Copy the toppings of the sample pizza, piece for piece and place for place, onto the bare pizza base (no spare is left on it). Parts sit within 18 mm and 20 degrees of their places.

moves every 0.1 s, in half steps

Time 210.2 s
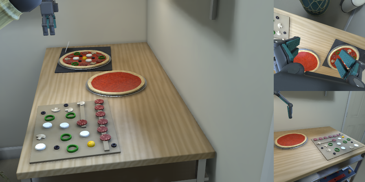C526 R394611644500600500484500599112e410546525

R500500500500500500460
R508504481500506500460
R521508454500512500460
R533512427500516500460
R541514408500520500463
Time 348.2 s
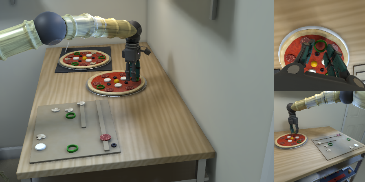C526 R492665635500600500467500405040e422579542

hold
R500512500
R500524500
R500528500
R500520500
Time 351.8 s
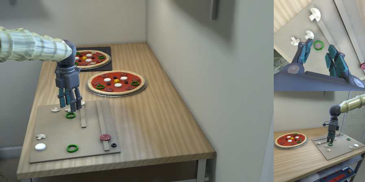C526 R428664556501600501580500440052e400563448

R489508488
hold
hold
hold
R498520499
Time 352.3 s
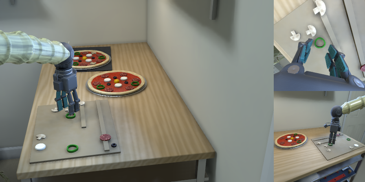C526 R427665555500600500583500444052e400564446

R497536497
R497534497
R498522499
R498510499
hold
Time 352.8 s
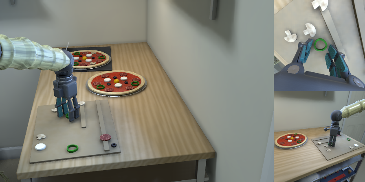C526 R426672554500600500583500444052e401566447

R500500500
hold
R499500502500500500491
hold
hold
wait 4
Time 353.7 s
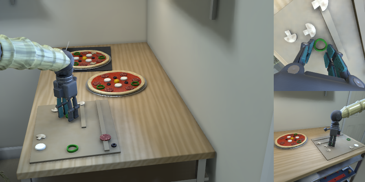C526 R426672554500600500583500444043e401566447

R500500500500500500497
hold
hold
hold
hold
R500498500500500500505
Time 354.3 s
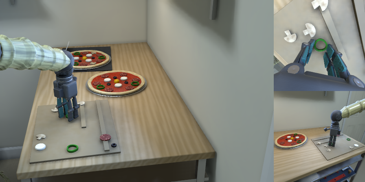C526 R426672554500600500583500444040e401567447

hold
R499500502
hold
hold
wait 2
R500500500500500500497
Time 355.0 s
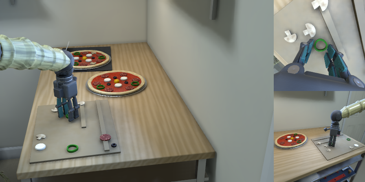C526 R426672554500600500583500444045e401566447

hold
hold
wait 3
R497498501500500500497
hold
R500500500
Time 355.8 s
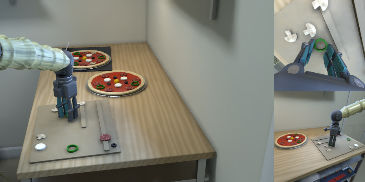C526 R426672554500600500583500444040e401566447

hold
R500500500
hold
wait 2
R499484502
R501466504500498500500
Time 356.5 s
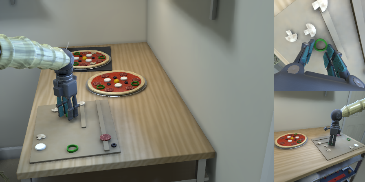C526 R426670554500600500583500444040e401566447

R509462526500492500500
R518466550500484500500
R527472575500482500500
R532478592500482500500e541494584
R532484598500482500500e543500591
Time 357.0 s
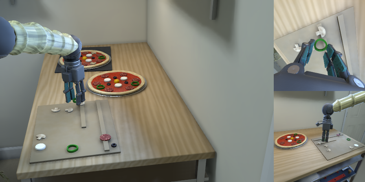C526 R433662572500600500590500457040e407562460

R534488599500482500500e539502590
R534492599501482498500
R534494599501480498500
R535494597502480501500
R537496597502482501500
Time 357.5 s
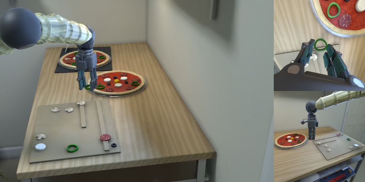C526 R443659599499600500597501474040e417564486

R537498597501482498500
R534500599501482498500
R534500599501482498500
R535502597503482499500
R535502597503482499500
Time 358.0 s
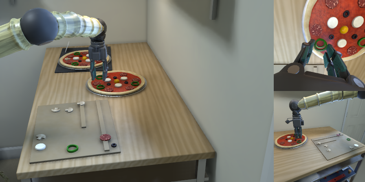C526 R453660626499600500600501491040e422569512

R535506595501482498500
R537508597501482498500
R537508597501482498500
R535512597501482498500
R534516592503482497500
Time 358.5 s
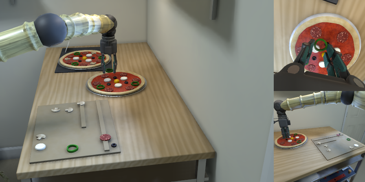C526 R462662653499600499600501509040e422580541

R527520573503480497500
R520520550501482498500
R511512524501490498500
hold
hold
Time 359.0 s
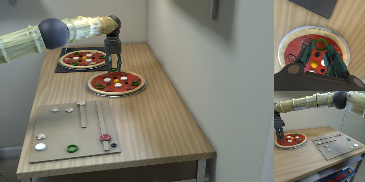C526 R466665663499600500598501519040e421587554

R501500498
hold
R500504500
R503514499
R503524499
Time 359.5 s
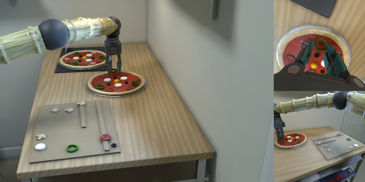C526 R466668663500600500598500519040e421588554

R500524500
R499518502
R500508500
R500502500
hold
hold
